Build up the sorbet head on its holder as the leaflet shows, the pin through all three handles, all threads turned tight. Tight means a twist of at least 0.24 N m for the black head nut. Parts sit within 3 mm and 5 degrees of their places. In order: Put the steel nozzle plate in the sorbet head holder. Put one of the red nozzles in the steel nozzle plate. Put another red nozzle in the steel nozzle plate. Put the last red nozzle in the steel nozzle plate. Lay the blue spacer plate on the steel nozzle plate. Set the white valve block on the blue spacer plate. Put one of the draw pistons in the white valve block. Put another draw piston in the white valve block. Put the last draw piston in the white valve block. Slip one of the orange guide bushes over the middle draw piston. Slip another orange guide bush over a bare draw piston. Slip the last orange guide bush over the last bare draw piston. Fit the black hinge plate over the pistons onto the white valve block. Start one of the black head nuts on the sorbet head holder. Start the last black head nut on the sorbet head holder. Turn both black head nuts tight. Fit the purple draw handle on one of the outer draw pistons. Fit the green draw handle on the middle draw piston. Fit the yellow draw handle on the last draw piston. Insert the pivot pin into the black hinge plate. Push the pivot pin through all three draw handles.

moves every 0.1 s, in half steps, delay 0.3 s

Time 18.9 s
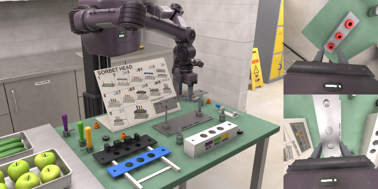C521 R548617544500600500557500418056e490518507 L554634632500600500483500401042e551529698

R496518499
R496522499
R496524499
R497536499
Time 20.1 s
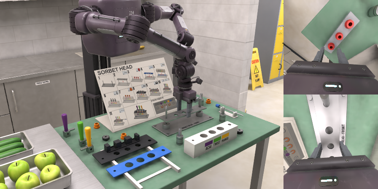C521 R548639544500600500558500418056e493530510 L554634632500600500483500401042e551529698

R496498499
hold
hold
R498500501500500500512 L496520499
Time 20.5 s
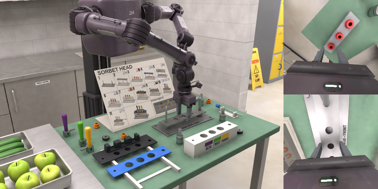C521 R548643544500600500558500418056e494534511 L554634633500600500483500401042e551529698

L495538497
L496538499
L497528499
L498514501
hold
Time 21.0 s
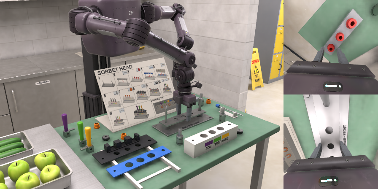C521 R548643544500600500558500418056e494534511 L553639632500600500483500401042e554529695

hold
L497498499499500498468
L497498499
R497498499
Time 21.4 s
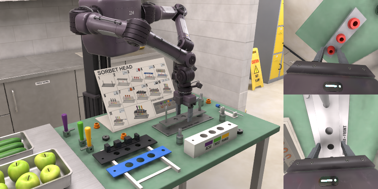C521 R548643544500600500558500418068e494534511 L553642632500600500483500401042e556530694

hold
hold
hold
R496498499
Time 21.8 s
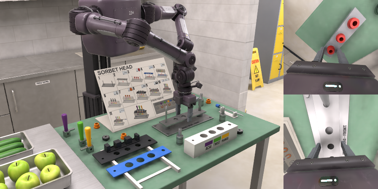C521 R548643544500600500558500418068e494534511 L553642632500600500483500401042e555530694

hold
R497494499 L498494501
R497476499 L498476501
R496456495500500500506 L499456496
R489450468 L510444480500496500500
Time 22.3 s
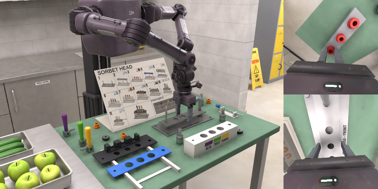C521 R548643544500600500558500418068e494534511 L553642632500600500483500401023e555530694

R486452437 L526446456500492500500
R482468413 L539466433503490501500
R482484399 L546488416503488501500e571504414
R480492393 L535498402500484500500e567510402
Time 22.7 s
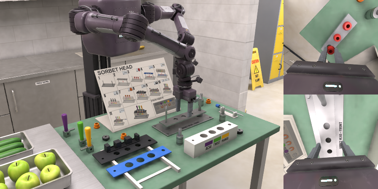C521 R547634539500600500558500418073e492529508 L556633630500600499485499401023e553529696

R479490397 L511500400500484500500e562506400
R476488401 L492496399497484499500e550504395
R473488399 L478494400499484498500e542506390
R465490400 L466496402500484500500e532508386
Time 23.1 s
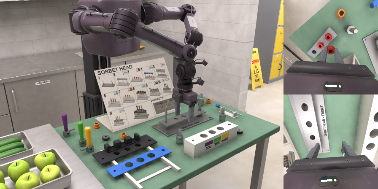C521 R544630517500600501558501418074e483524498 L565630610499600500496500400023e567529679

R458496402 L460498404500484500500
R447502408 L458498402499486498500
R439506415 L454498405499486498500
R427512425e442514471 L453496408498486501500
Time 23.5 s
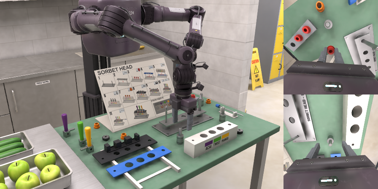C521 R538628494500600501558501418074e474521491 L560630588500600500508500400023e577531655

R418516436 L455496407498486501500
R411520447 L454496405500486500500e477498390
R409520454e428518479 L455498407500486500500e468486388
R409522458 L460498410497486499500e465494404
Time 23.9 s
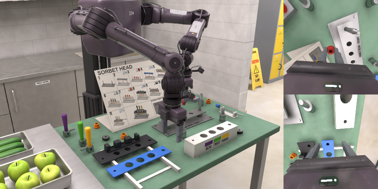C521 R524631476500600501558500418074e462521484 L551630566500600500519500402023e578534632

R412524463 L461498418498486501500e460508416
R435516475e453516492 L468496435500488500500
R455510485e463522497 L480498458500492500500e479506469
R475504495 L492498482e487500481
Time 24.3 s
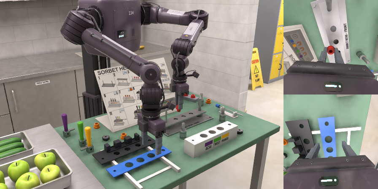C521 R504636465500600501558501418074e445524479 L541629545500600500530500405023e572533609

L499498496
hold
hold
hold
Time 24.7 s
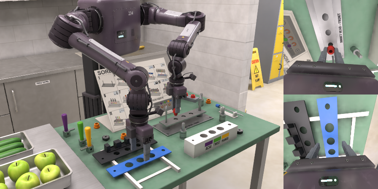C521 R496638461500600501558500418074e436527478 L538629536500600500535500406023e567534599

hold
hold
L500498506
hold
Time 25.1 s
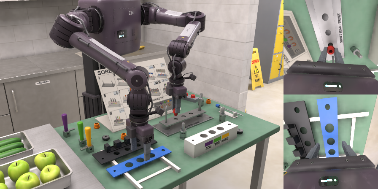C521 R496638461500600501558500418074e436526478 L538629536500600500535500406023e567534599

L501498504
hold
hold
L499512503
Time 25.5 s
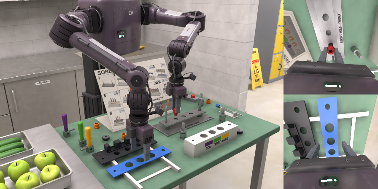C521 R496638461500600501558500418074e436526478 L538629537500600500535500406023e567534599

L501524504
L501526504
L501520504
L499518504
L499516504
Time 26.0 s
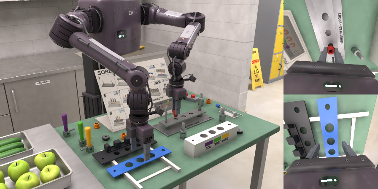C521 R496638461500600501558500418074e436526478 L538632536500600500534501406023e566536599

L499514503
L499512503
L499508503
hold
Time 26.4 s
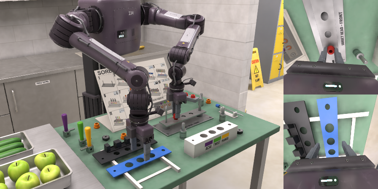C521 R496638461500600501558500418074e436526478 L538636537500600500535501406023e566538598

L501500504
hold
L501500504500500500513
hold
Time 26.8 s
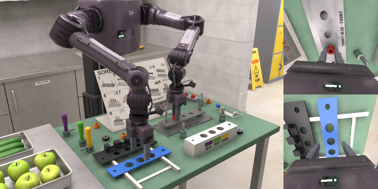C521 R496638461500600500558500418074e436526478 L538638537500600500534500406023e565539598

hold
hold
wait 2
L499494503
L499474504
